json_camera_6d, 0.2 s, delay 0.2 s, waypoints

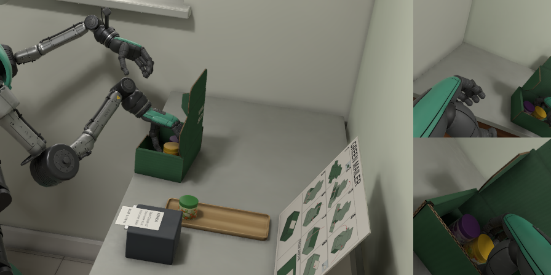R -105 32 1992, 14 95 28, 99 -14 0, 49, tips 15 16 125, 21 80 125, 4 80 126, -13 76 122, -27 77 109. L -220 -211 2183, 23 88 -42, -93 6 -37, 56, tips 15 -12 124, 21 -82 125, 4 -83 125, -13 -83 122, -28 -84 109. Base. Camera 975, 11 -89 -45
{"right": {"position": [-0.105, 0.032, 1.992], "rotation": [-0.037, -0.280, 0.959, 0.990, -0.144, -0.004], "gripper": 0.049, "thumb": [0.015, 0.016, 0.125], "index": [0.021, 0.080, 0.125], "middle": [0.004, 0.080, 0.126], "ring": [-0.013, 0.076, 0.122], "little": [-0.027, 0.077, 0.109]}, "left": {"position": [-0.220, -0.211, 2.183], "rotation": [0.301, -0.476, -0.826, -0.926, 0.062, -0.373], "gripper": 0.056, "thumb": [0.015, -0.012, 0.124], "index": [0.021, -0.082, 0.125], "middle": [0.004, -0.083, 0.125], "ring": [-0.013, -0.083, 0.122], "little": [-0.028, -0.084, 0.109]}, "base": [0.000, 0.000, 0.000]}

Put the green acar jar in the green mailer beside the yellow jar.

{"right": {"position": [-0.105, 0.032, 1.992], "rotation": [-0.032, -0.279, 0.960, 0.990, -0.139, -0.008], "gripper": 0.058, "thumb": [0.015, 0.011, 0.125], "index": [0.021, 0.082, 0.125], "middle": [0.004, 0.084, 0.126], "ring": [-0.013, 0.084, 0.122], "little": [-0.027, 0.084, 0.109]}, "left": {"position": [-0.219, -0.211, 2.183], "rotation": [0.292, -0.478, -0.829, -0.930, 0.060, -0.362], "gripper": 0.056, "thumb": [0.015, -0.011, 0.124], "index": [0.021, -0.083, 0.126], "middle": [0.004, -0.082, 0.125], "ring": [-0.013, -0.083, 0.122], "little": [-0.028, -0.085, 0.109]}, "base": [0.000, 0.000, 0.000]}
